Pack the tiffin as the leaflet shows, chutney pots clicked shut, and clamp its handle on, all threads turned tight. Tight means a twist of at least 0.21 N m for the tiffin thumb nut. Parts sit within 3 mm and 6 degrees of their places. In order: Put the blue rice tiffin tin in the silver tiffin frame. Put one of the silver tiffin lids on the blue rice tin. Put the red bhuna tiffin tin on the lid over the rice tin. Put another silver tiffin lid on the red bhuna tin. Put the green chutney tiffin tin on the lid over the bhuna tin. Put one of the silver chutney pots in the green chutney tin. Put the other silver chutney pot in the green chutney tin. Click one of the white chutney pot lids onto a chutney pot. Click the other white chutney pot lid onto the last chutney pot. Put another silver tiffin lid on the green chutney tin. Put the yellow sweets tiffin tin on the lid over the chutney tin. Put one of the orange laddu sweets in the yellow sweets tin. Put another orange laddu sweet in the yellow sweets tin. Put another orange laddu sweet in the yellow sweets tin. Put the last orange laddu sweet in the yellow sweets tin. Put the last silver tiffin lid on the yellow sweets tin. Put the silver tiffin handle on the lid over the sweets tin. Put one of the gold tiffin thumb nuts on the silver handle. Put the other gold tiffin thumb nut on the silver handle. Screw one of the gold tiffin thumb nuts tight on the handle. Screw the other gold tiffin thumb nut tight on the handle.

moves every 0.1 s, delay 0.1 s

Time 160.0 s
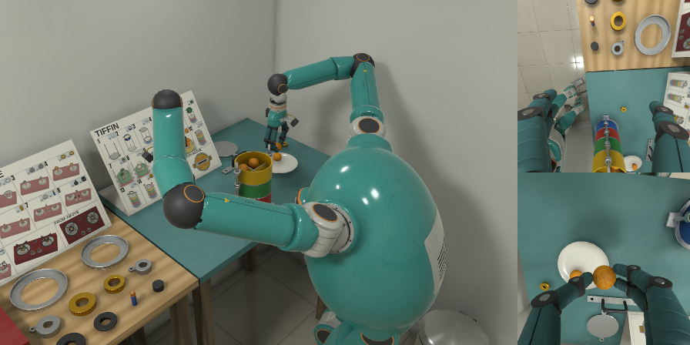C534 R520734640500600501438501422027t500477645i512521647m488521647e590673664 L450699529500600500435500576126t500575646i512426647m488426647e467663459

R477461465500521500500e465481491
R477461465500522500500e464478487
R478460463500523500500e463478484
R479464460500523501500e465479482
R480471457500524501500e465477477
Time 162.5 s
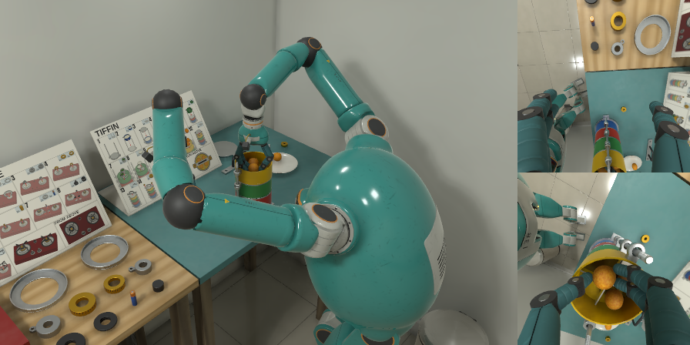C534 R501716577500600500403500524028t500476645i512521647m488521647e543650637 L450699529500600500435500576126t500575646i512426647m488426647e467663459

Ri500500499
Rt500501500i500500499m500499500
Rt500499500i500501500m500501500
Rt500498500i500502501m500502500
Rm500502500
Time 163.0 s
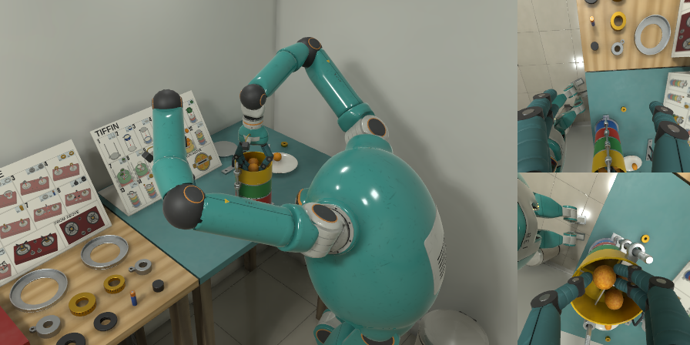C534 R501716577500600500403500524030t500475646i512522646m488522647e543650637 L450699529500600500435500576126t500575646i512426647m488426647e467663459

hold
Ri500501500
hold
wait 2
R500501500500501500500t500509500i500491500m500491500
R500501500500502500500t500513500i500488500m500488500
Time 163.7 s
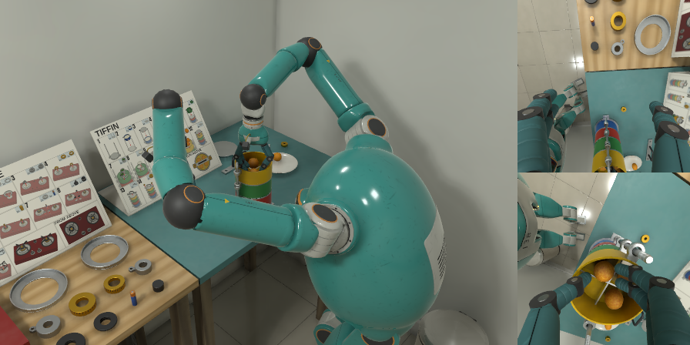C534 R501716577500600500403500525032t500474646i512523647m488524647e543650637 L450699529500600500435500576126t500575646i512426647m488426647e467663459

R501501500500503499500t500513500i500488500m500488500
R501501500500503499500t500503499i500498499m500497499
R500501500500503500500t500502499i500497499m500497499
R500500499500503500500t500503499
hold
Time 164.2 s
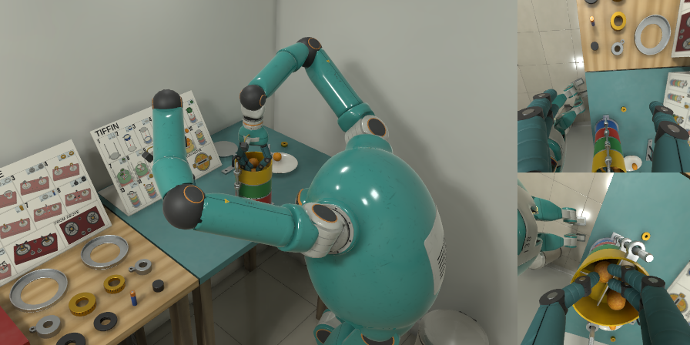C534 R501716577500600500405500530010t500486645i512513646m488513646e543650637 L450699529500600500435500576126t500575646i512426647m488426647e467663459

hold
R500501499
R500501497
R500501496
R500500496
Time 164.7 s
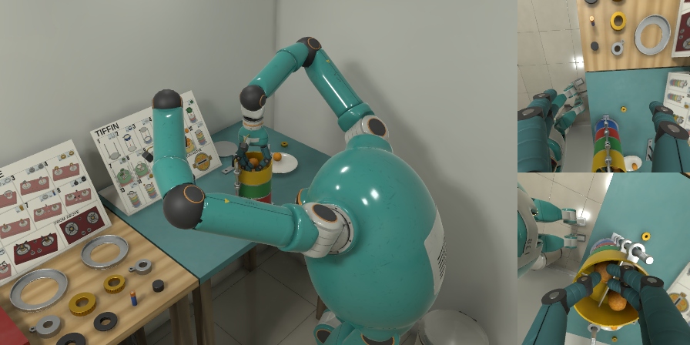C534 R501716576501600500405501531007t500488645i512512646m488512646e543650637 L450699529500600500435500576126t500575646i512426647m488426647e467663459

hold
hold
hold
R499487503500498500500t500499500i500501500m500499500
R498474509500496500500t500493500i500507500m500506500
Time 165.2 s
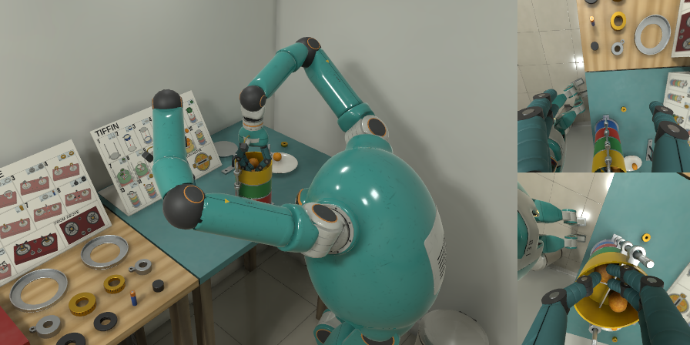C534 R501716575501600500405501530006t500488645i512511646m488512646e542649636 L450699529500600500435500576126t500575646i512426647m488426647e467663459

R494472525500495500500t500486501i500513501m500513501
R491477543500493500500t500485500i500514500m500515500e520503518
R491482553500492500500m500511500e523506521
R494488555500492500500i500506500
R499500556501492500500
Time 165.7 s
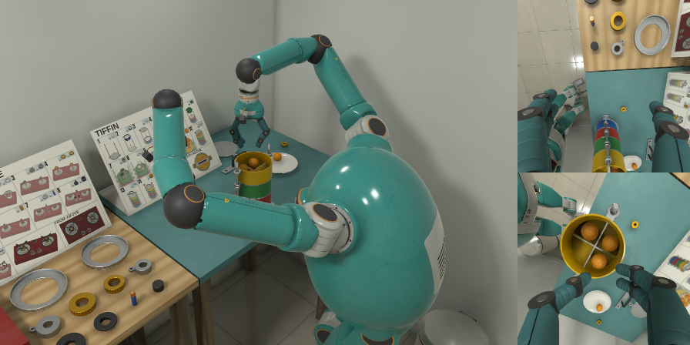C534 R498703595500600499402500518036t500472645i512526646m488526647e551650643 L450699529500600500435500576126t500575646i512426647m488426647e467663459

R505511555501492500500
R512522550500492499500
R516531546500492500500e531519521
R518535543501492500500e532518518
R519535541501492500500e531518515
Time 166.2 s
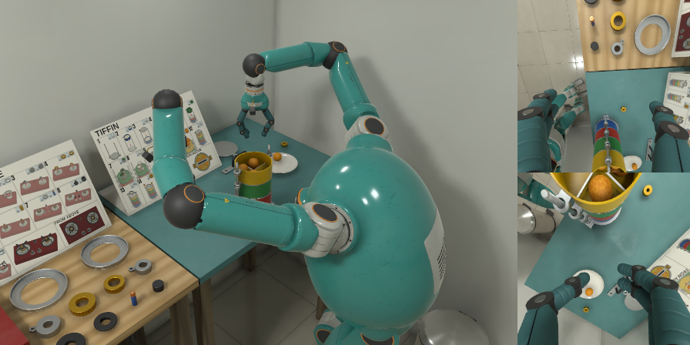C534 R503713623500600499400500503039t500472645i512527647m488527647e567660657 L450699529500600500436500576126t500575646i512426647m488426647e467663459

R519536541500493500500e531519513
R519536542500493500500e530517510
R519536542500493500500
R519536542500493500500
R519536542500492500500
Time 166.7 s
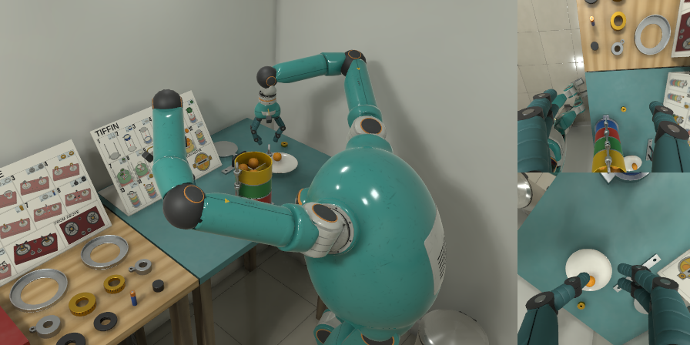C534 R514733646500600499401500489039t500471645i512527647m488527647e584670663 L450699529500600500435500576126t500575646i512426647m488426647e467663459

R518535540500492500500
R516530535501494500500
R513524529501495500500
R508514517
R503506507500499500500
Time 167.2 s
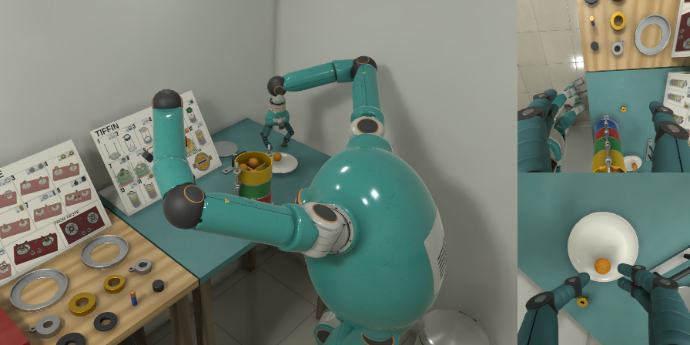C534 R522750665500600500403500477039t500471645i512527647m488527647e594676665 L450699529500600500435500576126t500575646i512426647m488426647e467663459

hold
R500501500
hold
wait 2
R500509499
R500518499
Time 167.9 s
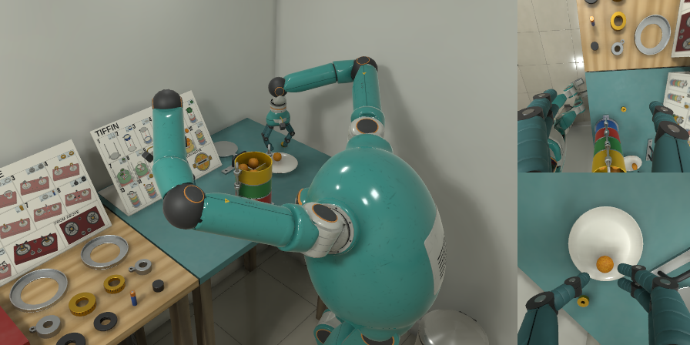C534 R523751666500600500403500476039t500471645i512527647m488527647e595677665 L450699529500600500435500576126t500575646i512426647m488426647e467663459

R500522499
R500522500
R501518500
R500511500
R500506500
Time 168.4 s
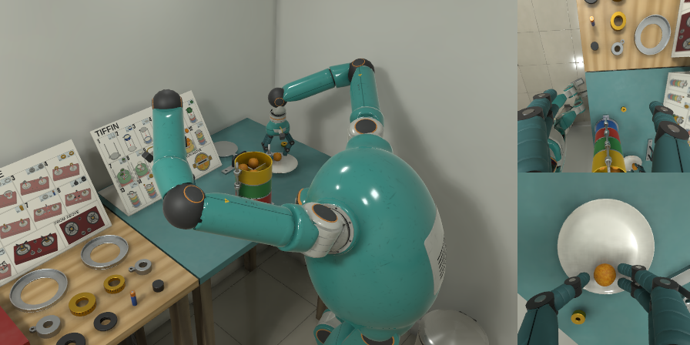C534 R523761666500600500403500477039t500471645i512527647m488527647e592679665 L450699529500600500435500576126t500575646i512426647m488426647e467663459

R500502500
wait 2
Rt500504500i500495500m500495500
hold
Rt500504500i500495500m500495500
Rt500504500i500495500m500495500
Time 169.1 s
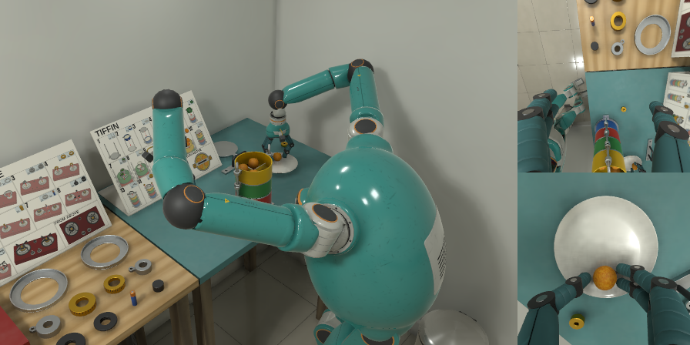C534 R523763666500600500403500477033t500474645i512524647m488524647e592679666 L450699529500600500435500576126t500575646i512426647m488426647e467663459

Rt500501500i500499500m500499500
Rt500504499i500497499m500497499
Rt500504499i500497499m500497499
Rt500505499i500496499m500496499
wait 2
R499486497500505500500m500496499
R497471493501511500500e503490497
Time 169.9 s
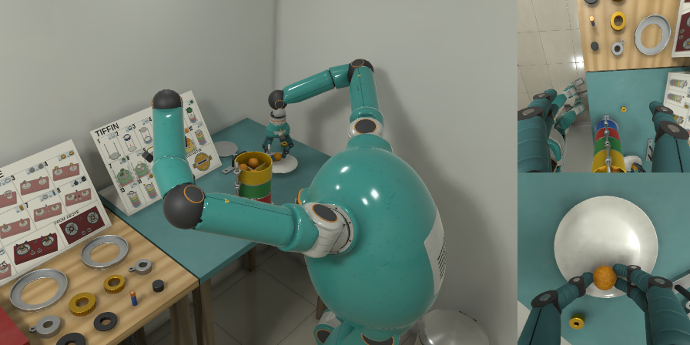C534 R523763666500600500403500477027t500477645i512521646m488521646e592679666 L450699529500600500435500576126t500575646i512426647m488426647e467663459

R491462480501516500500
R486459468500519500500
R484458462500520500500
R483458461500520500500
R483458461500521500500
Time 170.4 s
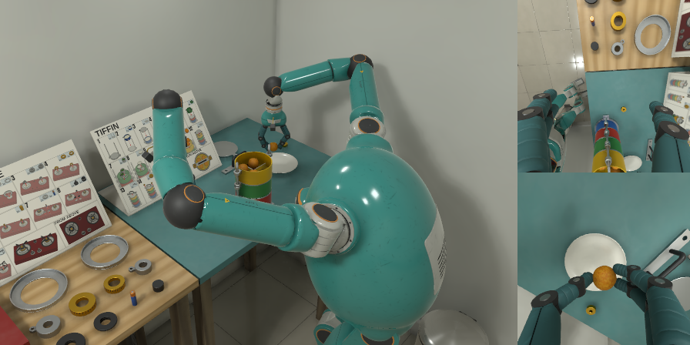C534 R517743653500600500400500506027t500477645i512521646m488521646e590674664 L450699529500600500435500576126t500575646i512426647m488426647e467663459

R483458460500521500500
R483457460500521500500e474480491
R484458461500521500500e473477488
R484458461500521500500
R484458460500521500500
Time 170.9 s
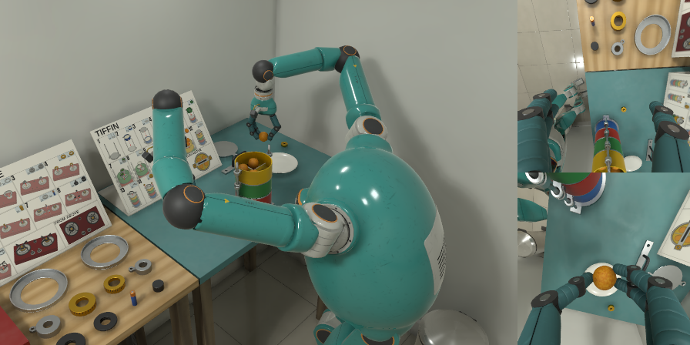C534 R508719631500600500410500544027t500477645i512521646m488521646e576665660 L450699529500600500435500576126t500575646i512426647m488426647e467663459

R485462458500521500500
R488467455500522501500
R496480449500523501500e479477478
R504493445500524500500e481478477
R511506444500523500500e483482479
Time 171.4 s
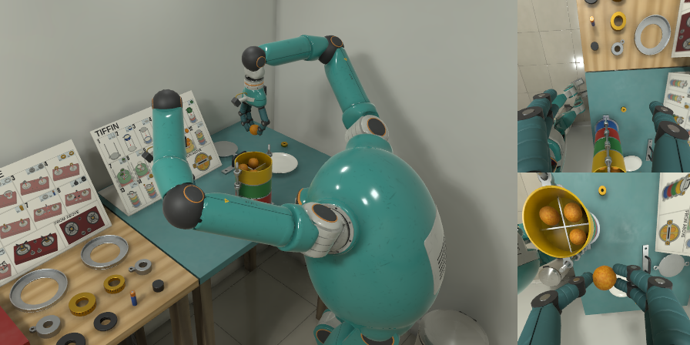C534 R502701607500600500436500577027t500477645i512521646m488521646e561652650 L450699529500600500435500576126t500575646i512426647m488426647e467663459

R514516448500521501500e485486481
R512525463499519500500e488492487
R507529480499515500500
R502520492499509500500
R501510498499504500500
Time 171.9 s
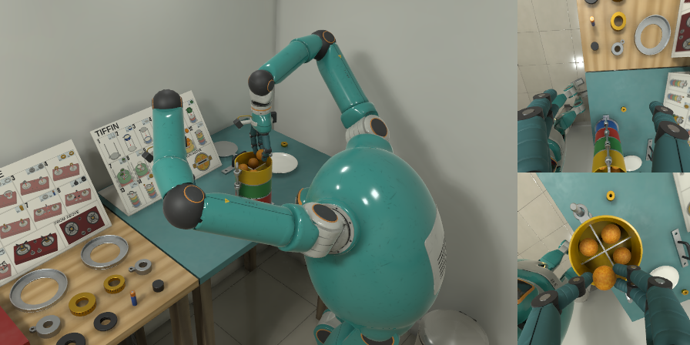C534 R507710583500600501469499595027t500477645i512521646m488521646e553646641 L450699529500600500435500576126t500575646i512426647m488426647e467663459

R500503500
hold
hold
hold
R499503501i500498500m500497500
R499507501t500503499m500498500
